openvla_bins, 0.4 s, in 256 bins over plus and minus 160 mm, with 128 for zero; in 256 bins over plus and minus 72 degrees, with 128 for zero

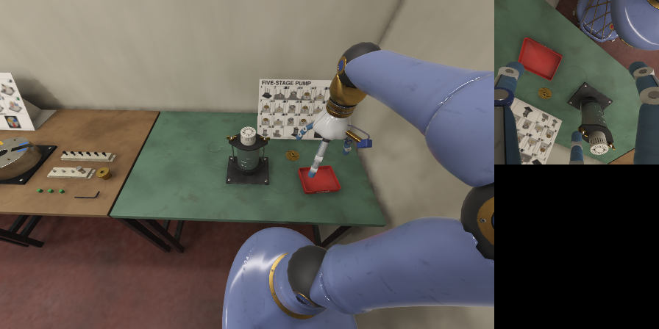R 211 -35 554, 0 61 80, -100 6 -4, 142, tips 0 -82 147, 71 41 147, -71 41 147. Base. Head -4 53. Camera 1611, 0 -61 -80

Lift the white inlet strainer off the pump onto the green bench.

128 128 128 128 128 128 255 128 128 128 128 128 128 128 128 128 142 206 124 128 128
